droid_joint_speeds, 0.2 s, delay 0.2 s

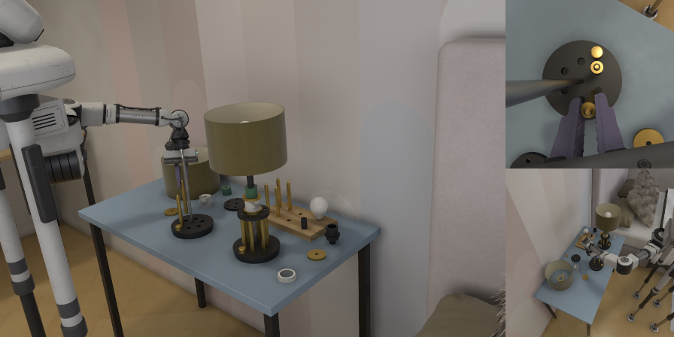R joints -65 98 102 98 -115 -83 -71, 685 110 162, -25 -22 -94, -68 73 1, 13. Torso joints 669. Base. Camera -259 -1215 802, 65 67 -35, 69 -72 -8

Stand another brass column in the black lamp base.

[0.00, 0.00, 0.00, 0.00, 0.00, 0.00, 0.00, 1.00, -0.002, 0.000, 0.000, 0.00]
